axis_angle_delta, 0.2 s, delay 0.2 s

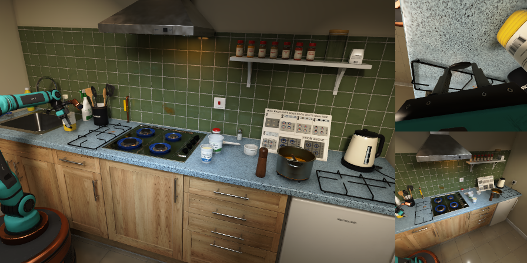R 500 139 92, 26 -21 -94, 58 81 -2, 48. Base. Camera -335 -1601 720, 76 55 -36, 59 -80 3

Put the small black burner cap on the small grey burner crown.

position: 7.0 -11.6 0.3; rotation: 0.48 0.54 0.70 3.5; gripper: 3.8
base: 0.0 0.0 0.0
